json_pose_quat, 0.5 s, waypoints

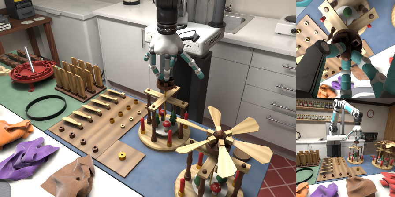R 531 242 1111, -1 -1 -100, 100 -3 -1, 13, tips 0 -13 147, 112 -36 129, 10 12 146, -8 13 147, -112 -36 129. Base. Camera 1142 616 1509, -66 -49 -57, -58 81 -2
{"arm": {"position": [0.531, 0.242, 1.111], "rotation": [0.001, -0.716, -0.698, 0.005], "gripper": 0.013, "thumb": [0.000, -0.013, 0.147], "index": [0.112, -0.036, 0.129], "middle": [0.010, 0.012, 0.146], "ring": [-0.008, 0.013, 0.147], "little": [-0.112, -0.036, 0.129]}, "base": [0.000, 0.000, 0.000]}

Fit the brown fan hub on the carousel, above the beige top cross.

{"arm": {"position": [0.531, 0.242, 1.110], "rotation": [0.005, -0.738, -0.675, 0.014], "gripper": 0.001, "thumb": [0.000, -0.003, 0.141], "index": [0.112, -0.036, 0.130], "middle": [0.002, 0.004, 0.140], "ring": [0.000, 0.004, 0.140], "little": [-0.111, -0.036, 0.130]}, "base": [0.000, 0.000, 0.001]}
